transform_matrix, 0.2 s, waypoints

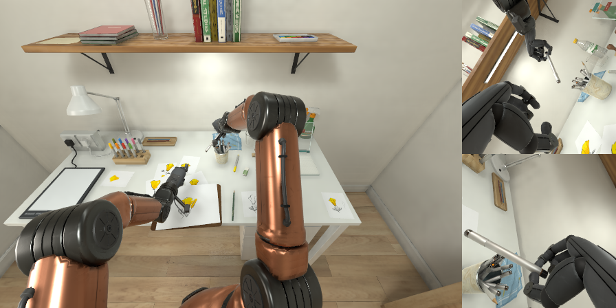R 568 -518 256, 18 -32 -93, 97 -13 23, 2, tips 14 27 90, 16 44 92, 5 38 53, -9 36 47. L 530 -276 187, 49 -50 -71, -28 69 -67, 15, tips 14 -20 90, 14 -59 92, 5 -36 62, -8 -34 56. Camera 39 -59 769, 52 -52 -68, -71 -71 0
right matrix: 0.190 0.965 0.179 0.568 0.940 -0.125 -0.318 -0.518 -0.285 0.229 -0.931 0.256; gripper: 0.002; thumb: 0.014 0.027 0.090; index: 0.016 0.044 0.092; middle: 0.005 0.038 0.053; ring: -0.009 0.036 0.047
left matrix: -0.824 -0.279 0.494 0.530 -0.530 0.687 -0.497 -0.276 -0.201 -0.672 -0.713 0.187; gripper: 0.015; thumb: 0.014 -0.020 0.090; index: 0.014 -0.059 0.092; middle: 0.005 -0.036 0.062; ring: -0.008 -0.034 0.056

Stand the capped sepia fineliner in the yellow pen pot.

right matrix: 0.102 0.974 0.203 0.590 0.831 0.028 -0.555 -0.537 -0.546 0.225 -0.807 0.273; gripper: 0.000; thumb: 0.014 0.030 0.088; index: 0.017 0.039 0.089; ring: -0.009 0.035 0.048
left matrix: -0.824 -0.278 0.494 0.529 -0.530 0.687 -0.497 -0.276 -0.201 -0.671 -0.713 0.188; middle: 0.005 -0.036 0.061; ring: -0.008 -0.034 0.055
